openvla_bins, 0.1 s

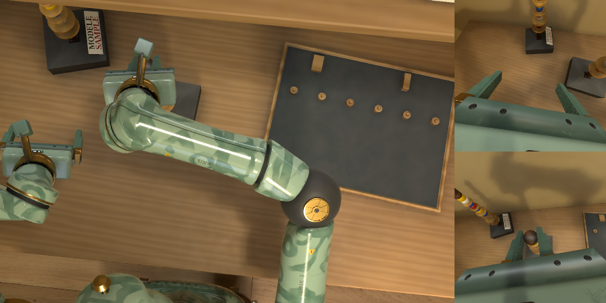R -144 -156 884, -4 -56 83, 100 -5 1, 26. L -350 -33 960, -17 -51 84, 97 6 24, 110. Base. Camera 1154, 0 -19 -98

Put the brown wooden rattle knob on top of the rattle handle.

128 128 128 127 128 128 48 128 128 128 128 128 128 255 128 128 128
